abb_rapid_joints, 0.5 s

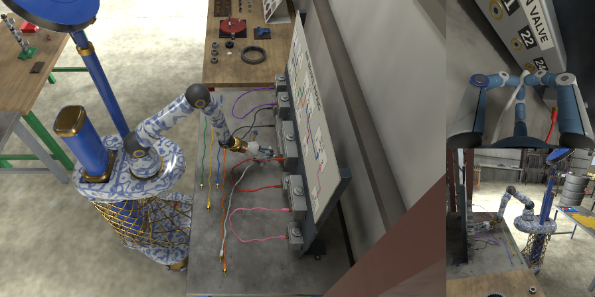R joints -20 50 -3 118 21 -49 58, 649 107 70, 88 -2 -48, 22 -87 44, 8, tips 0 -10 133, 13 7 132, -10 5 134. Torso joints 572. Base. Camera 475 -745 1305, -4 59 -81, 100 3 -3
MoveAbsJ [-19.9,50.5,-3.3,117.6,20.7,-49.4,57.7], vmax, fine, tool0;
g_MoveTo 8.0;
Set_thumb [0.0,-10.0,132.7];
Set_index [13.0,7.2,132.4];
Set_middle [-10.0,5.1,133.5];
Set_torso [572.2];
Set_base [0.0,0.0,0.0];

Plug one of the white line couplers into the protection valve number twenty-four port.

MoveAbsJ [-19.7,50.3,-3.4,116.3,20.8,-47.9,57.2], vmax, fine, tool0;
g_MoveTo 0.0;
Set_thumb [0.0,-6.1,130.6];
Set_index [7.2,4.2,129.3];
Set_middle [-3.0,2.0,129.4];
